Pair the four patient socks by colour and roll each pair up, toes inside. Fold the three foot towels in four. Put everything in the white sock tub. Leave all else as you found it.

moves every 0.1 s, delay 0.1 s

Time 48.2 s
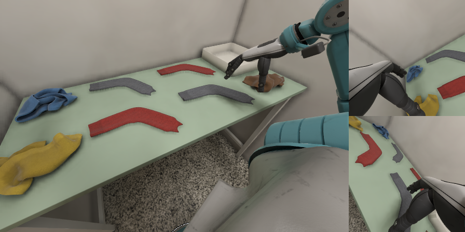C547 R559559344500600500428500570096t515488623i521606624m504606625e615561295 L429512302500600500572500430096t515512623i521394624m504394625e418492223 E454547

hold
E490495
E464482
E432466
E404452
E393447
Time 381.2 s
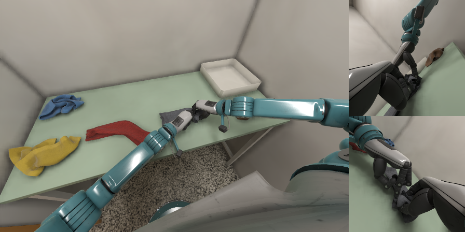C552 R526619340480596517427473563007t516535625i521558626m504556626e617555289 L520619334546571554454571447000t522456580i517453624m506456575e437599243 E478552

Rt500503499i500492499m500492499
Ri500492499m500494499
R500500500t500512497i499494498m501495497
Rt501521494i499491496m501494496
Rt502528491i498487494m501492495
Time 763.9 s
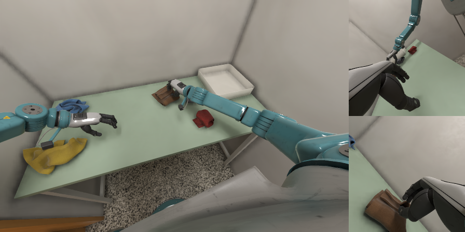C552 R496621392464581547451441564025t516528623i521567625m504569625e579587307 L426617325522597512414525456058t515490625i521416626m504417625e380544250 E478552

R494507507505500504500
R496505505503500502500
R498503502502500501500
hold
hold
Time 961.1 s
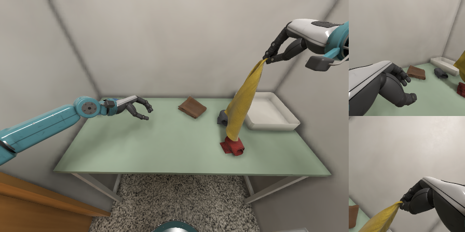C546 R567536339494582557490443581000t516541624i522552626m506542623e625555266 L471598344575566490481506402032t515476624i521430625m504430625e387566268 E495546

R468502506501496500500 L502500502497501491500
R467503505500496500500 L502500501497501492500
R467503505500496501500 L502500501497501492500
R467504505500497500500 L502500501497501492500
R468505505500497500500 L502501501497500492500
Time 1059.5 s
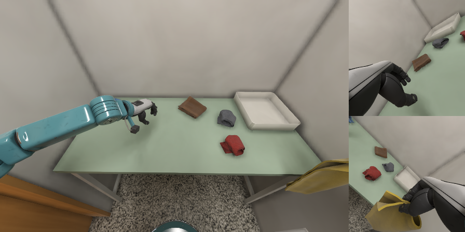C547 R623574288500600499500501600000t515535625i521549625m503548624e620524192 L471602346513597522452526416036t515479624i521428625m504428626e391565276 E495546

hold
hold
hold
hold
hold
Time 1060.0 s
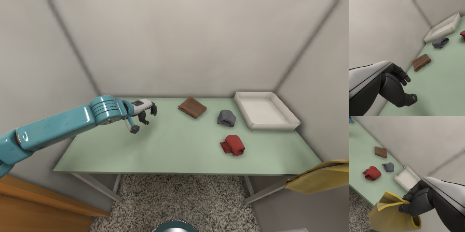C547 R623574288500600499500501600000t515535625i521549625m503548624e620524192 L471602346513597522452526416036t515479624i521428625m504428626e391565276 E495546

hold
hold
hold
hold
hold
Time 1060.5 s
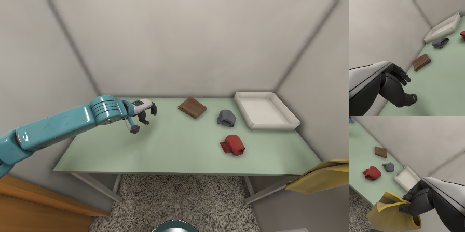C547 R623574288500600499500501600000t515535625i521549625m503548624e620524192 L471602346513597522452526416036t515479624i521428625m504428626e391565276 E495546

hold
hold
hold
hold
hold
hold
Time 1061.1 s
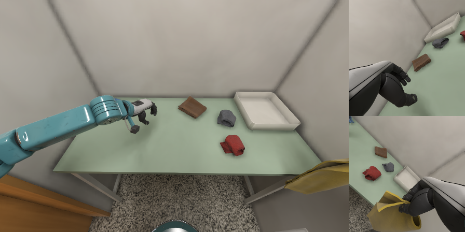C547 R623574288500600499500501600000t515535625i521549625m503548624e620524192 L471602346513597522452526416036t515479624i521428625m504428626e391565276 E495546

hold
hold
R500504502
R500509504
R499514507499500500500
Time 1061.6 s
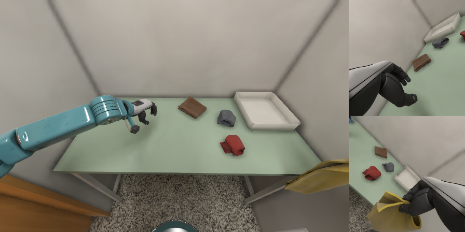C546 R623575288500600499500501600000t515535625i521549625m503548624e620524193 L471602346513597522452526416036t515479624i521428625m504428626e391565276 E495546

R499516509498500501500
R499512514498500500500
R499508517498500500500
R499504521498500500500e513504524
R499502524498500500500
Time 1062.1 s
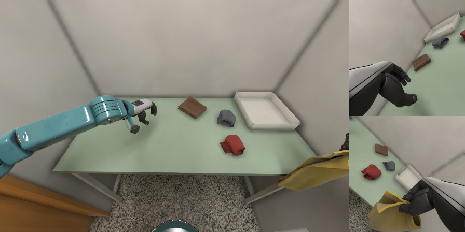C547 R622581295500600496500504600000t515535625i521549625m503548624e624523200 L471602346513597522452526416036t515479624i521428625m504428626e391565276 E495546

R499502526
R500502527499500500500
R500501527
R499502526
R499504524500500499500
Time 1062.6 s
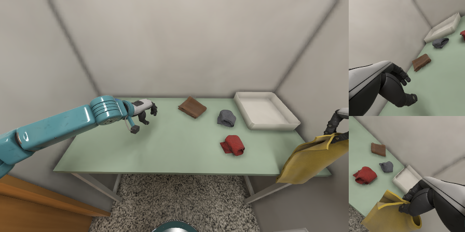C546 R624584305500600494500506600000t515535625i521549625m503548624e632528211 L473604343513597522452526416036t515479624i521428625m504428626e393567273 E495546

R500507523
R500509522
R500510522
R500511522
R500513522501500500500
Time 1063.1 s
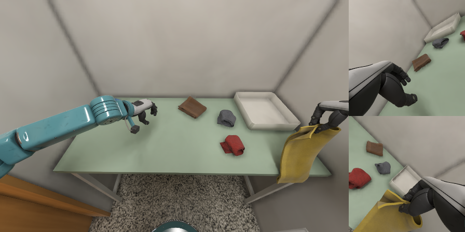C546 R623588317500600494500506600000t515535625i521549625m503548624e635532224 L473604343513597522452526416036t515479624i521428625m504428626e393567273 E495546

R500514521
R500514520501500500500
R500514520502500500500
R500514519
R500514518503500499500
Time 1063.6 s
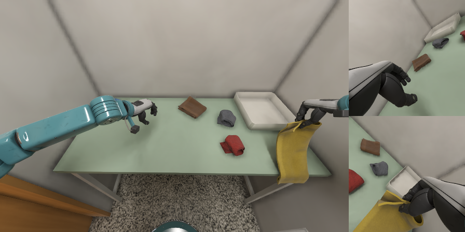C546 R624595328500600495500505600000t515535625i521549625m503548624e635536234 L473604343513597522452526416036t515479624i521428625m504428626e393567274 E495546

R500515518504500500500
R500516518504500500500
R500517517504500500500
R500516516505500499500
R500514514505501500500
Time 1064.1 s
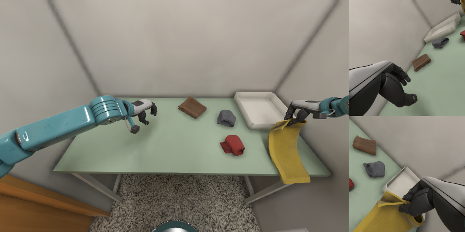C546 R624604338500600502500498600000t515535625i521549625m503548624e635541242 L473604343513597522452526416036t515479624i521428625m504428626e393567273 E495546

R500511510504500500500
R500508507503500500500
hold
R500501501
hold
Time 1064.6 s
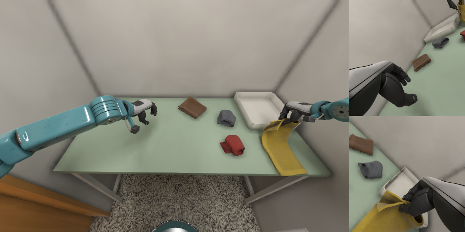C546 R623608342500600507500493600000t515535625i521549625m503548624e634543245 L473604343513597522452526416036t515479624i521428625m504428626e393567273 E495546

hold
hold
hold
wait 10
Re500501500
Re500506499 Le499496500
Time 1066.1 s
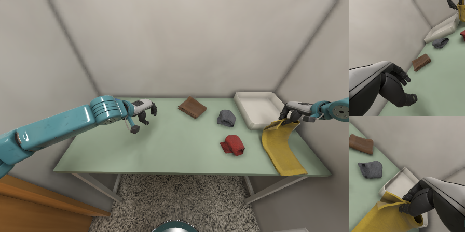C546 R624608342500600507500493600000t515535625i521549625m503548624e634543245 L473604343513597522452526416036t515479624i521428625m504428626e393567273 E495546

hold
Re499506499
hold
Re500507497
Re499511499
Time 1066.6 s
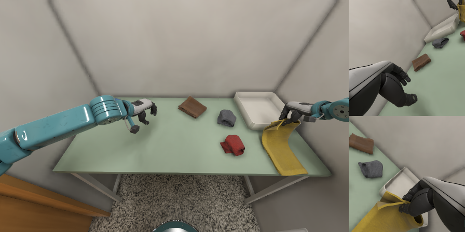C547 R622606346500600507500493600000t515535625i521549625m503548624e633543248 L471602346513597522452526416036t515479624i521428625m504428626e391564276 E495546

R500501499e499515497
Re498520498
Re497526496
Re495530496
Re492535498
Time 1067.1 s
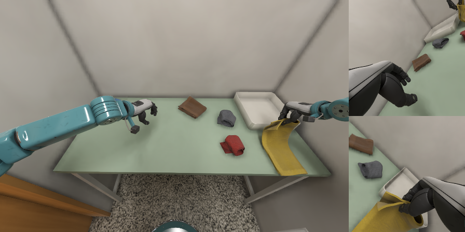C546 R624608342500600507500493600000t515535625i521549625m503548624e633554243 L473604343513597522452526416036t515479624i521428625m504428626e392566274 E495546

Re489537500
R500501503e489530503
R500500508
R501500510502500499500
R501500510503500499500
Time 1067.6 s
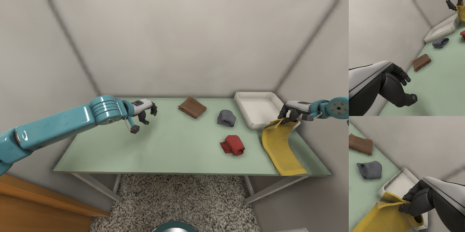C546 R624608344500600508500492600000t515535625i521549625m503548624e629569244 L473604343513597522452526416036t515479624i521428625m504428626e392566274 E495546

R501502502506500500500
R501503492509500500500
R500505481510500500500
R500505476511499500500
R501506475511500500500
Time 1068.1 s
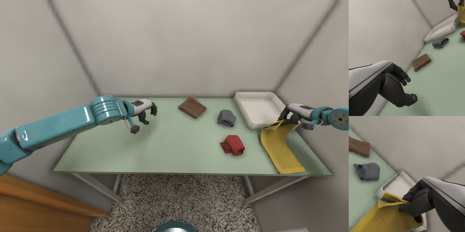C546 R624609341500598521500479598000t515535625i521549625m503548624e628572238 L473604343513597522452526416036t515479624i521428625m504428626e392566274 E495546

R502507477510500500500
R501507479508500500500
R500508479507500500500
R500509480507500500500
R500510480507500500500
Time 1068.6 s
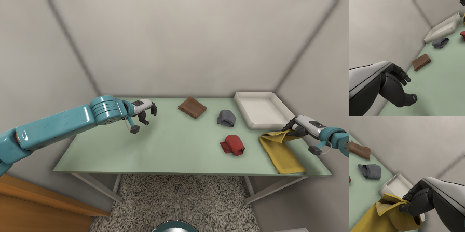C546 R625613330500593537500463593000t515535625i521549625m503548624e623581220 L473604343513597522452526416036t515479624i521428625m504428626e392566274 E495546

R500510481506500500500
R501511481506500500500
R500511481506500500500
R500511481506500500500
R500512482506500500500
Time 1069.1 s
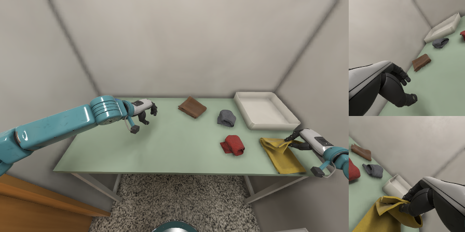C546 R625618320501588548500452588000t515535625i521550625m503548624e616584206 L473604343513597522452526416036t515479624i521428625m504428626e392566274 E495546

R500513482507499501500
R500514482506499501500e502485484
R502514483505501500500
R501515484505501500500
R500515486506500500500
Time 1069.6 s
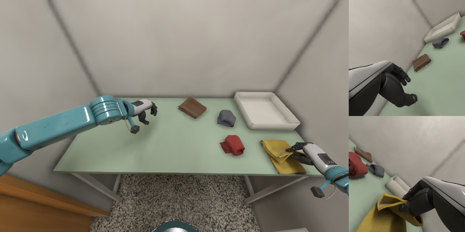C546 R625625311500582557500443582000t515535625i521550625m502548625e614581197 L473604343513597522452526416036t515479624i521428625m504428626e392566274 E495546

R499515488506499500500
R499516490504499499500
R499514492503500499500
R500510495502500500500
R500506497501500500500
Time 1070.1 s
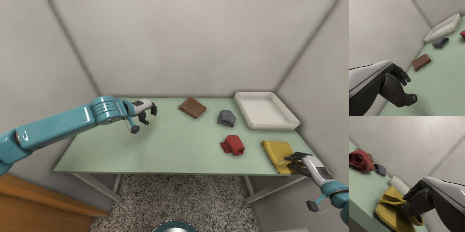C546 R625632306500577564500436577000t515535625i521550625m502548625e595598195 L473604343513597522452526416036t515479624i521428625m504428626e392566274 E495546

hold
hold
hold
R500500499501500500500
R500500497
R500500494502500500500
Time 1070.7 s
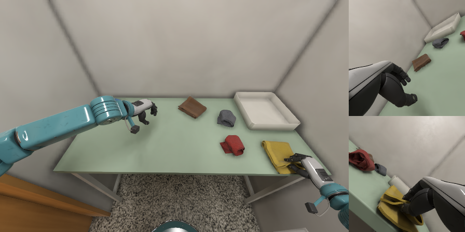C546 R625633306500577564500436577000t515535625i522550625m502548625e592600196 L473604343513597522452526416036t515479624i521428625m504428626e392566274 E495546

R501500492503500500500
R500500493
R500500495501500500500
hold
hold
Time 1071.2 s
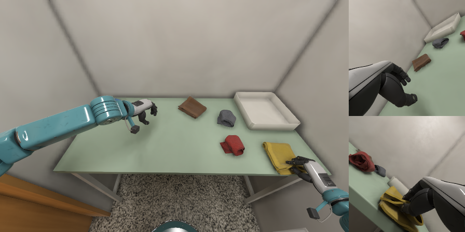C546 R625633302500574567500433574000t515535625i522550626m502548625e588601195 L473604343513597522452526416036t515479624i521428625m504428626e392566274 E495546

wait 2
Rt504533485i497479490m502493496
Rt502518493i499494497m502502499
Rt501500498i500511501m501513500
Rt500493499i499514500m500515500
Rt500491500i499516500m501515501
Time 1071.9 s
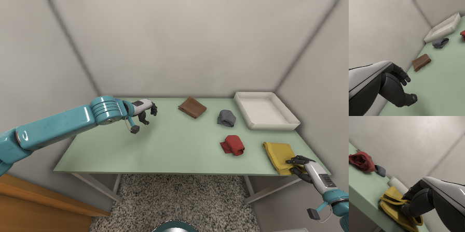C546 R625633302500574567500433574005t515536624i522556626m504556624e588601195 L473604343513597522452526416036t515479624i521428625m504428626e392566274 E495546

Ri500509499m501508501
Rt500497500i500503499m501502500
Ri500499500m500499500
hold
Ri500499500
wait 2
R500500497
R500499493
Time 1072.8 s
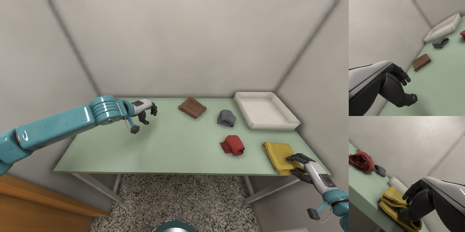C546 R625633302500574567500433574022t515528624i521565625m504565625e588601195 L473604343513597522452526416036t515479624i521428625m504428626e392566274 E495546

R500498488
R501498485e497495489
R501497482499500501500
R500494481498500501500
R500491483495500500500
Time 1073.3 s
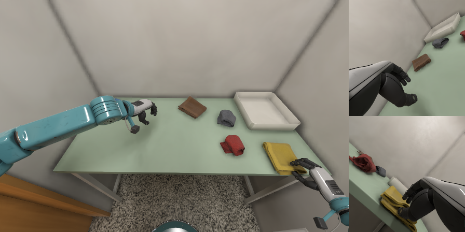C546 R625632296500575566500434575022t515528624i521565625m504565625e586599190 L473604343513597522452526416036t515479624i521428625m504428626e392566274 E495546

R500489487493500500500
R500487494491500500500
R500485500489500500500
R499483503488500500500e544454492
R498481505487500500500e545450499
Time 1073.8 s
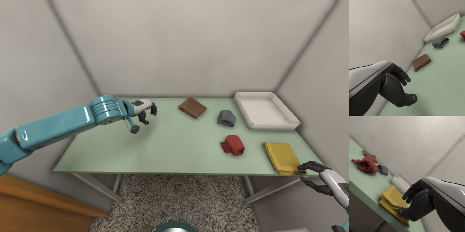C546 R625626290500583555500445583022t515528624i521565625m504565625e596586182 L473604343513597522452526416036t515479624i521428625m504428626e392566274 E495546

R496479508486499500500e539457506
R496479509487499501500e527474511
R498484508489500501500e515491511
R499488506492501500500e508500510
Re503502505
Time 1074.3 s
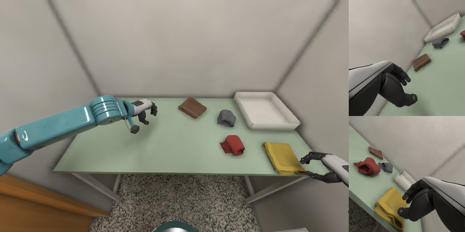C546 R624617293499594535499465594022t515528624i521565625m504565625e613568184 L473604343513597522452526416036t515479624i521428625m504428626e392566274 E495546

R500498501
hold
hold
R497497504499500501500t500495500i500505500m500505500e501504504 L498498501501498500500
R494493508498499502500e502508508 L495497503501496500500
